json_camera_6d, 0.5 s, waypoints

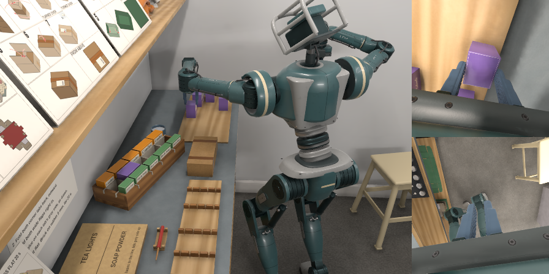R 555 -337 1964, 3 86 50, 100 -6 4, 15. L -77 -184 2058, 3 87 49, -99 -2 10, 49. Base. Camera 943, -3 -87 -49
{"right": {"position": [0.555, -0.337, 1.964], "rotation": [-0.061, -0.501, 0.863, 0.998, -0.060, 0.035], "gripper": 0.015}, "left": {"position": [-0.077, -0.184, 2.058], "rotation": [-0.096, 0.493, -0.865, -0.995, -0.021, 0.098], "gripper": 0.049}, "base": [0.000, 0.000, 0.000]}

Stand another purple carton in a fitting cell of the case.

{"right": {"position": [0.555, -0.338, 1.963], "rotation": [-0.046, -0.500, 0.865, 0.998, -0.051, 0.024], "gripper": 0.015}, "left": {"position": [-0.077, -0.197, 2.051], "rotation": [-0.105, 0.499, -0.860, -0.994, -0.033, 0.103], "gripper": 0.040}, "base": [0.000, 0.000, 0.000]}
